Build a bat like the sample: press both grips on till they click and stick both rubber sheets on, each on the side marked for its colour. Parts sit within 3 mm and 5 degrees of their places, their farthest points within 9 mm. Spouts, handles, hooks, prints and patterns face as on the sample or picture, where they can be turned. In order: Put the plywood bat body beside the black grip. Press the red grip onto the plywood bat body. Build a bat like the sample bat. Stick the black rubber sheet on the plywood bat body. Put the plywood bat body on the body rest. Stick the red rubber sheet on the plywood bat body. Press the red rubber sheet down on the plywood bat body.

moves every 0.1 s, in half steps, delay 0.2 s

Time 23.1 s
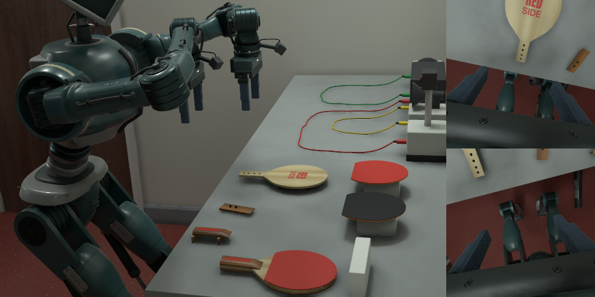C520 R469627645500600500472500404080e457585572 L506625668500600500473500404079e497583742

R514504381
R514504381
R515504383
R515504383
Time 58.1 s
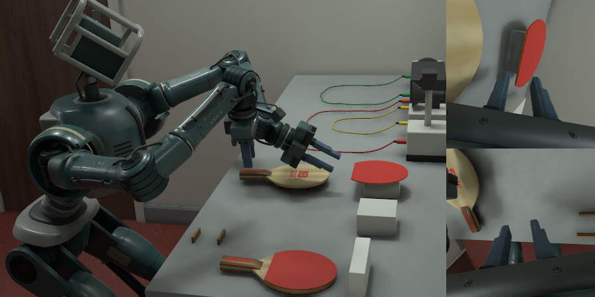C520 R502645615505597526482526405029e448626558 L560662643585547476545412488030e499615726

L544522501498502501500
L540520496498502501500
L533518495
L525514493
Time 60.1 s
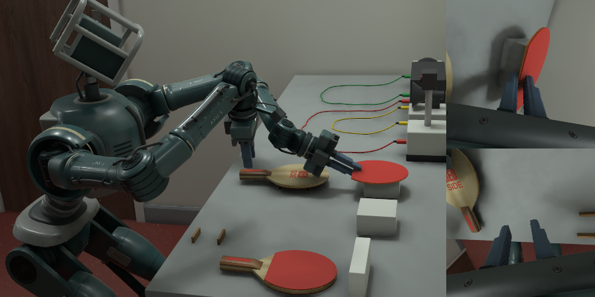C520 R502645615505597526482526405029e448626558 L572665642586545475544411490009e501621723

L509456501e493470494
L506454499
L495452504
L480456509502498504500
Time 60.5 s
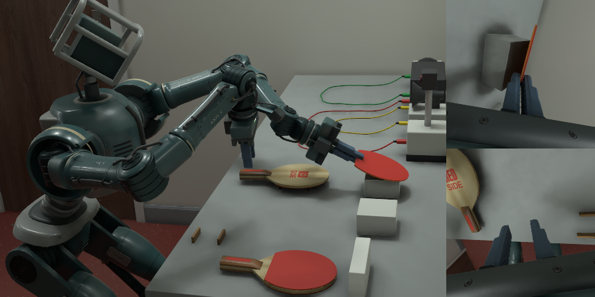C520 R502645615505597526482526405029e448626558 L574655642585546475545411490002e499616723

L456466519501496502500
L432484529
L414496539498496501500
L404504541498494501500e483478547
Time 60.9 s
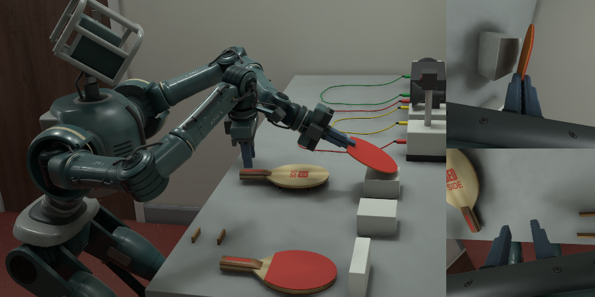C520 R502645615505597526482526405029e448626558 L565649645585547476546412490002e497610729

L400506541500494500500e482478540
L401506543e484484533
L404508541500496500500e487486530
L412512538500494500500e490490522
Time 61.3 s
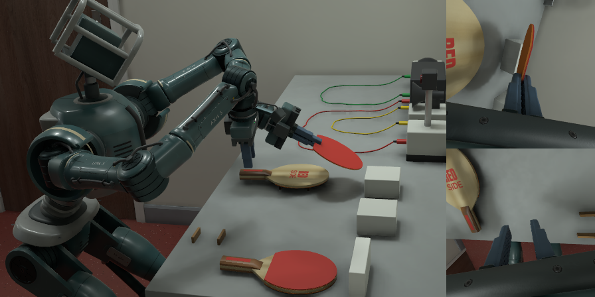C520 R502645615505597526482526405029e448626558 L541651656586547479546412491002e493606739

L436516528e494496511
L460518517
L482516508
L494512502
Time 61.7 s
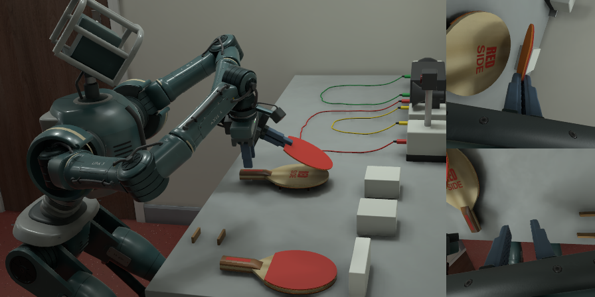C520 R502645615505597526482526405029e448627558 L528654661586547481546412492002e492605742

L499508498
hold
hold
hold
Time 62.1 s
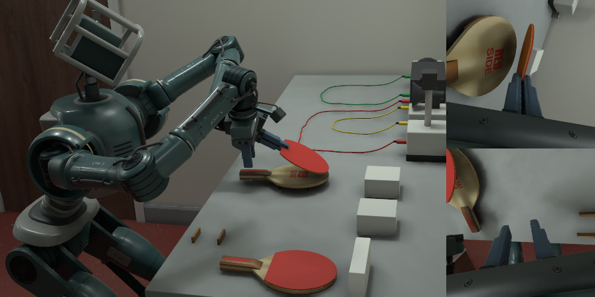C520 R502645615505597526482526405029e448626559 L528655661586547481546412492002e492606741

L500502500
hold
L500506500
L499508498
L499508498
L500508500500502500500
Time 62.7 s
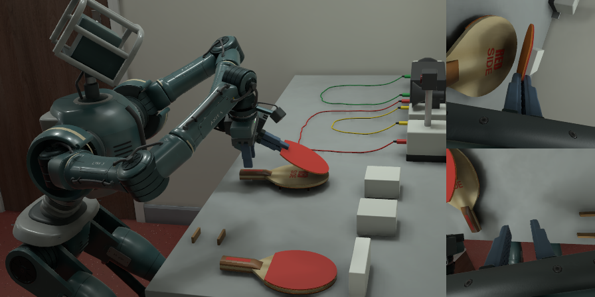C520 R502645615505597526482526405029e448626559 L528656661586547481547412492002e493607741

L500508500
L500506500
L500506500
L500506500500500500512
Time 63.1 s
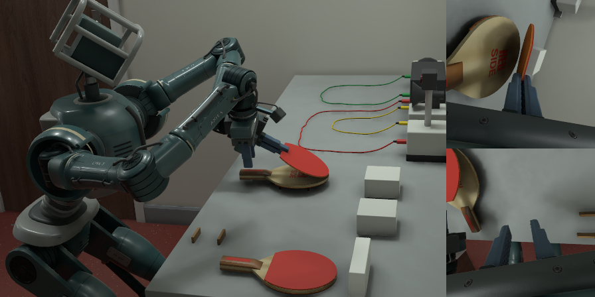C520 R502645615505597526482526405029e448626559 L528658661586547480546412492002e493608741

hold
hold
L500500500
hold
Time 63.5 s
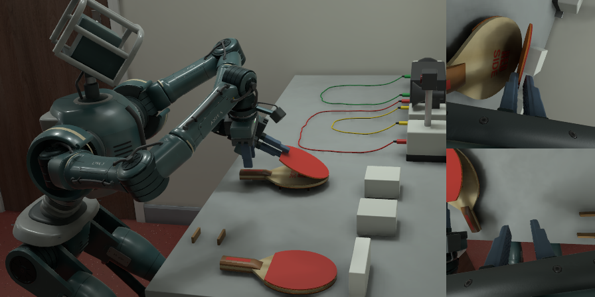C520 R502645615505597526482526405029e448626558 L528659661586547480547412492014e493608741

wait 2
L498502501
L496506502501500502500
L492510501502500504500
L490512502502500506500
L489514500501500506500
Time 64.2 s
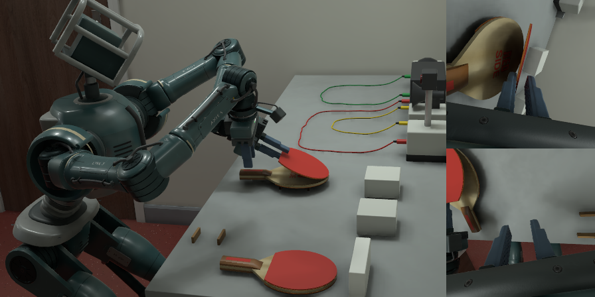C520 R502645615505597526482526405029e448626558 L527660661585548481548413491014e494608741

L490514502501500506500
L488514503501500506500
L488516503503500507500
L490516502503500507500
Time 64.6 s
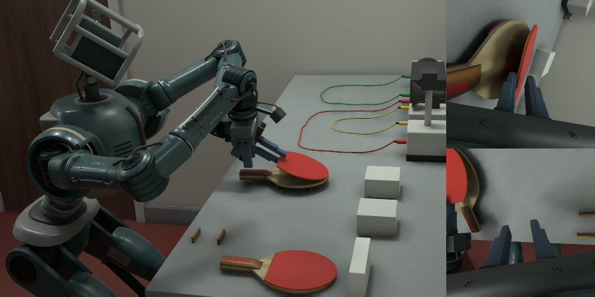C520 R502645615505597526482526405029e448626558 L525663661583552481552415491014e494609741

L492516501501500506500
L492516501501500506500
L492516501501500508500
L492512501
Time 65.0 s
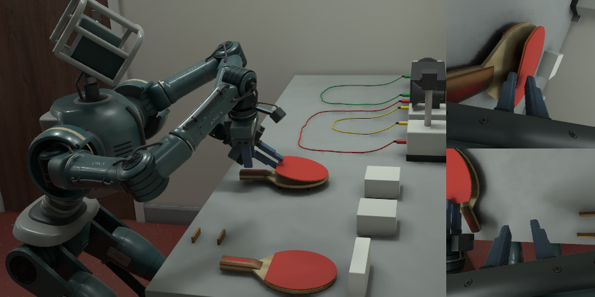C520 R502645615505597526482526405029e448626558 L523667662580558482557418490014e495610741

L492508501502500504500
L490506502e499494494
L490502502501500502500
L492496501
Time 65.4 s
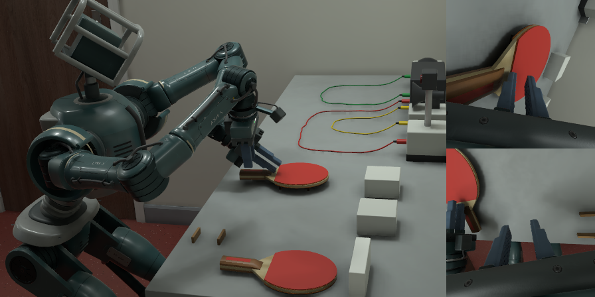C520 R502645615505597526482526405029e448626558 L521669662578560482559420489014e495610740

L494492501
L500486500501500502500
L510484498500500504500
L526490495502500510500
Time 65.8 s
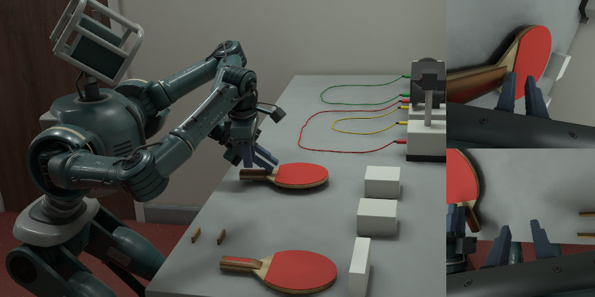C520 R502645615505597526482526405029e448626558 L520667662578561483559420489014e494609740

L543496493504500514500
L552498489503500518500
L554500488504500520500
L550500489503500518500
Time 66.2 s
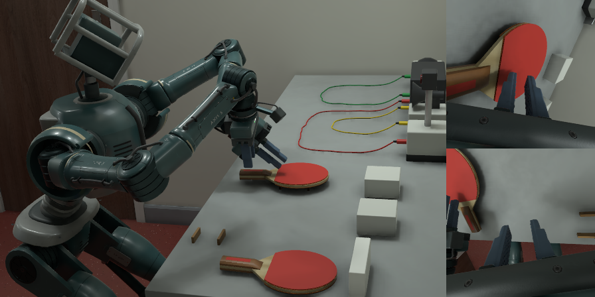C520 R502645615505597526482526405029e448626558 L528666661571568484567427487014e494609742

L542502491504500514500
L528500494502500510500
L514500498
hold
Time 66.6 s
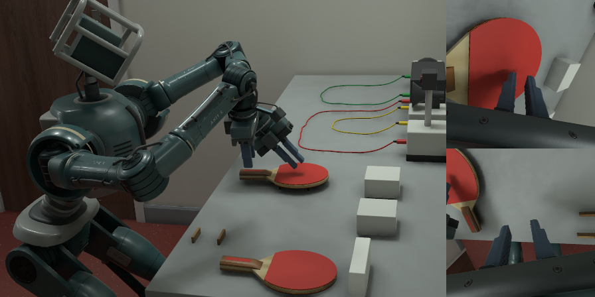C520 R502645615505597526482526405029e448626558 L537666658563576486575435486014e495610740

L502500499
hold
hold
L500504500e498494496
L500506500
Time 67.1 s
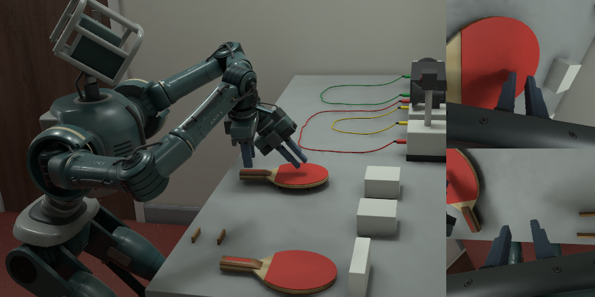C520 R502645615505597526482526405029e448626558 L538666658563577485575436486014e495610740

L500510500
L500516500
L500516500
L502512499
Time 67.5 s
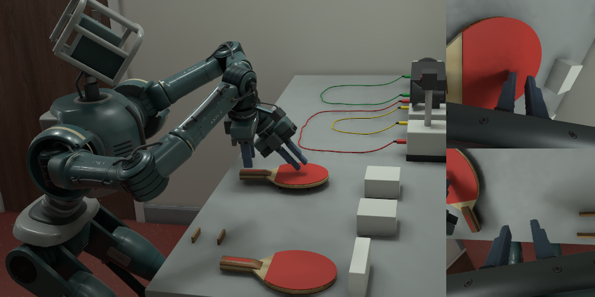C520 R502645615505597526482526405029e448626558 L538668658563576485575436486014e495610739

L504510498
L504510500
L506514499
L506516499
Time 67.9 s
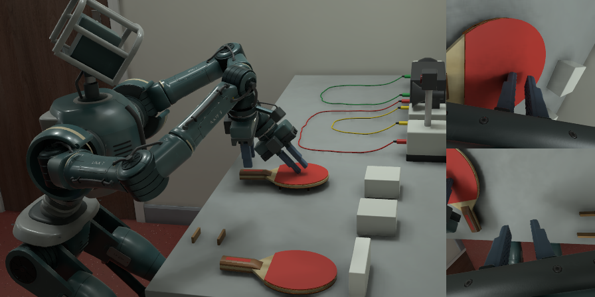C520 R502645616505597526482526405029e448626558 L538670658563576485575435486014e495611739

L508516499503500501500
L508518499
R502502499
hold
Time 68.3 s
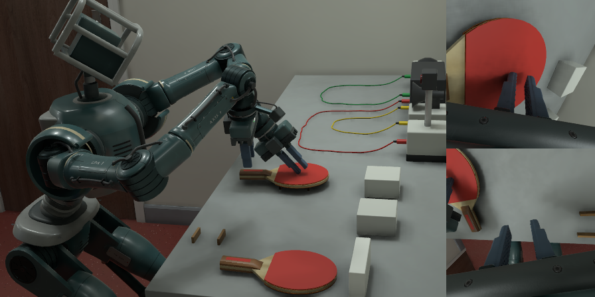C520 R502645616505597525482526405029e448626558 L538670658563577486575436485014e496611738

hold
L506514499
L504508500
L503500501
R502500499500500500540 L501488502498500501540
R497496499500500500540 L496472506498500501540
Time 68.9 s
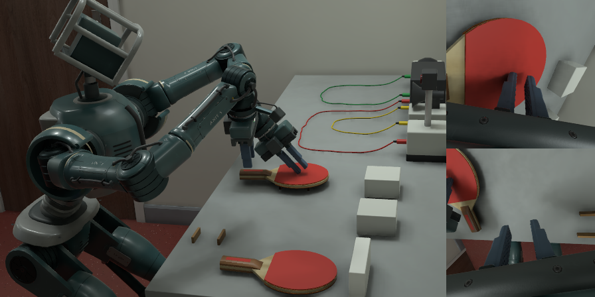C520 R502645615505597526482526405029e448626558 L538670658562577486575436485014e496611739

R493492499500500500540e491484495 L487456516499500498540
R490490498500500500540e489476494 L478452535501500497540
R486488497500500500540e488482492 L471450554500500500540
R486488497500500500540e491490493 L463450566501500502540
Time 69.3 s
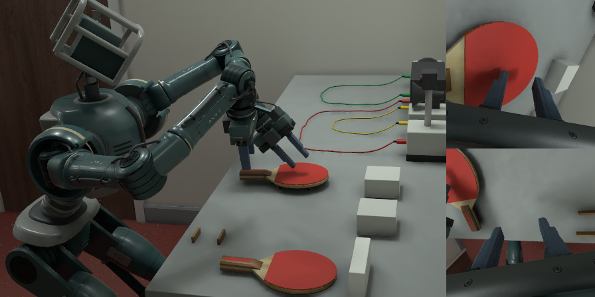C520 R501643615505597525482526405066e447624557 L534660664563576486575435485050e493608744

R486488497500500500539 L459450572501500502540
R488488497 L461454571500500500540
R488490498 L465458565500498500538
R493494499 L472470547
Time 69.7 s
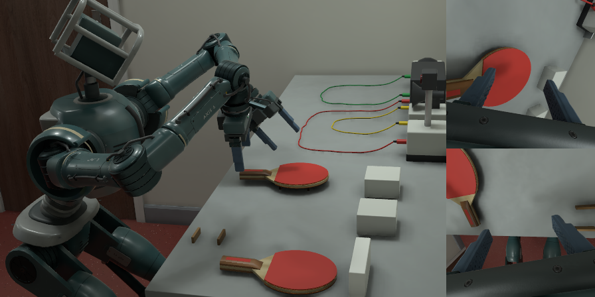C520 R498641614505597525482526405098e445622556 L527651677563576485575435485081e484606760

R496496500 L484482529
L493490514
hold
hold
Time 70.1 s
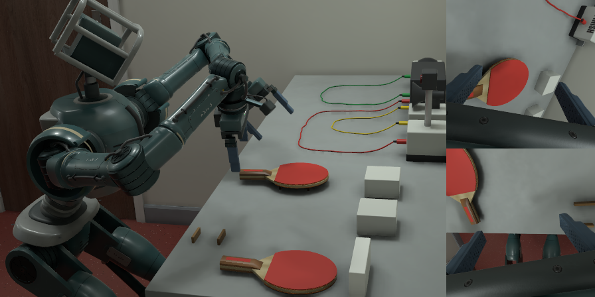C520 R497640614505597525482526405110e444622556 L523646685563576486575435485110e479607767

hold
hold
hold
hold
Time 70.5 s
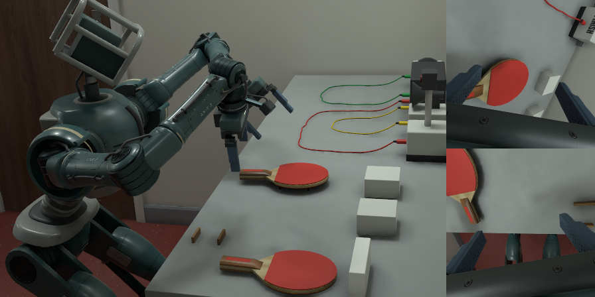C520 R497640614505597525482526405110e444622556 L523646685563576486575436485110e479607767

hold
hold
hold
hold
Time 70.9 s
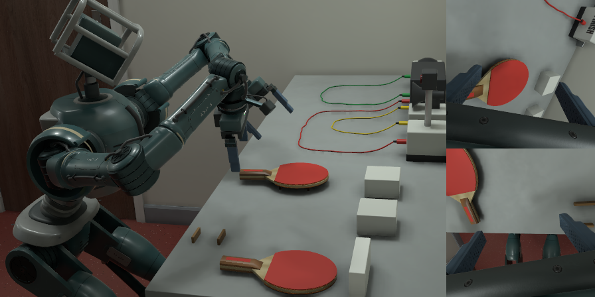C520 R497640614505597525482526405110e444622556 L523646685563577486575436485110e479607767

done
